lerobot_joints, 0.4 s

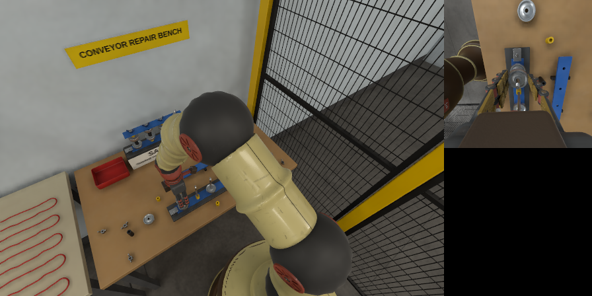R joints -27 12 37 101 0 30 -78, 464 226 103, 0 0 -100, 96 26 0, 47. Torso joints 273. Base. Camera 48 172 937, 59 -19 -78, -30 -95 0
{"j1.pos": -27.3, "j2.pos": 11.9, "j3.pos": 36.8, "j4.pos": 101.1, "j5.pos": 0.5, "j6.pos": 30.2, "j7.pos": -78.5, "grip.pos": 36, "t1.pos": 272.5, "forward.pos": 0.0, "left.pos": 0.0, "turn_left.pos": 0.0}

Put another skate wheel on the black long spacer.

{"j1.pos": -27.3, "j2.pos": 12.0, "j3.pos": 36.9, "j4.pos": 101.1, "j5.pos": 0.4, "j6.pos": 30.0, "j7.pos": -78.4, "grip.pos": 47, "t1.pos": 272.4, "forward.pos": 0.2, "left.pos": 0.0, "turn_left.pos": 0.0}
